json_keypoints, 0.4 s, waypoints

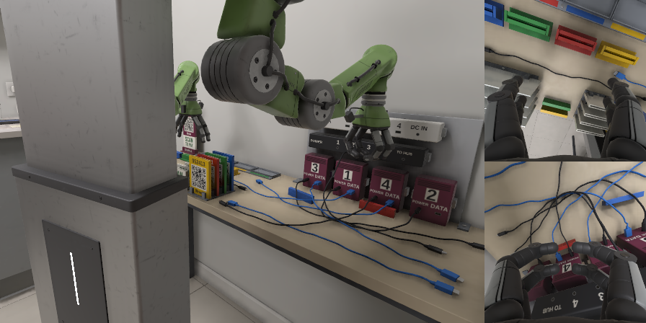R 460 -342 168, 2 -1 -100, 59 81 1, 17, tips 18 -17 131, 18 17 131, -18 17 130, -18 -17 131. L 558 342 143, 2 1 -100, 1 -100 -1, 126, tips 18 74 147, 18 -74 147, -18 -74 147, -18 74 147. Base. Camera -404 -408 367, 85 45 -26, 47 -88 2
{"right": {"points": [457.3, -341.4, 288.3, 449.0, -357.5, 168.2, 471.0, -327.4, 168.5], "thumb": [18.4, -16.5, 130.7], "index": [18.4, 16.8, 130.7], "middle": [-18.4, 17.0, 130.5], "ring": [-18.4, -16.7, 130.8]}, "left": {"points": [555.4, 340.9, 263.2, 559.2, 268.9, 142.6, 557.3, 415.0, 143.9], "thumb": [18.4, 74.0, 146.6], "index": [18.4, -74.1, 146.5], "middle": [-18.4, -74.1, 146.5], "ring": [-18.4, 74.1, 146.5]}, "base": [0.0, 0.0, 0.000]}

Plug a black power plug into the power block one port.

{"right": {"points": [422.6, -458.7, 233.7, 406.5, -469.1, 113.8, 440.3, -453.7, 113.7], "thumb": [18.3, -16.9, 130.6], "index": [18.4, 17.1, 130.6], "middle": [-18.4, 17.6, 130.5], "ring": [-18.4, -16.9, 130.8]}, "left": {"points": [556.8, 340.4, 263.0, 560.3, 268.5, 142.3, 558.4, 414.6, 143.7]}, "base": [0.1, 0.0, 0.000]}
